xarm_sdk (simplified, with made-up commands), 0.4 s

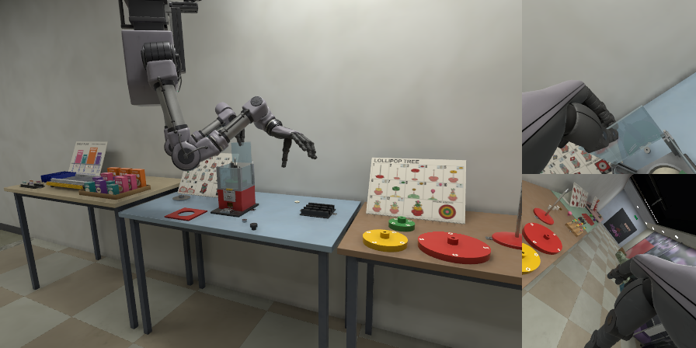R 480 -354 354, 5 -39 -92, 70 -64 31, 96, tips 15 -12 123, 26 105 124, 5 106 125, -16 106 122, -40 102 103. L 395 341 357, 9 8 -99, -63 -77 -12, 0, tips 15 -40 124, 21 -52 126, 5 -53 125, -12 -43 56, -28 -40 51. Base. Camera 109 -1374 524, 22 96 -20, 97 -23 -4
right.set_servo_cartesian([479.9, -353.6, 353.9, 161.7, 13.9, 42.9])
right.set_gripper_position(850)
right.move_thumb(15.0, -12.1, 123.1)
right.move_index(25.9, 105.4, 124.4)
right.move_middle(5.0, 106.3, 125.3)
right.move_ring(-16.1, 106.2, 121.7)
right.move_little(-39.7, 102.0, 103.2)
left.set_servo_cartesian([395.1, 340.7, 357.3, -173.1, -0.8, -39.3])
left.set_gripper_position(0)
left.move_thumb(15.0, -39.8, 123.8)
left.move_index(20.8, -51.8, 125.8)
left.move_middle(5.0, -52.9, 125.0)
left.move_ring(-11.8, -42.7, 55.6)
left.move_little(-27.7, -40.0, 50.9)
base.move(0.0, 0.0, 0.0)

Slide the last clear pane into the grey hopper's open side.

right.set_servo_cartesian([479.7, -353.5, 353.8, 161.7, 13.9, 42.9])
right.move_thumb(15.0, -12.0, 123.1)
left.set_servo_cartesian([394.8, 341.1, 347.7, -173.1, -0.8, -39.8])
left.move_thumb(18.5, -60.8, 114.8)
left.move_index(19.8, -36.9, 120.0)
left.move_middle(5.0, -45.3, 120.8)
left.move_ring(-11.7, -42.8, 55.5)
left.move_little(-27.5, -40.1, 50.8)
base.move(0.2, -0.1, 0.0)
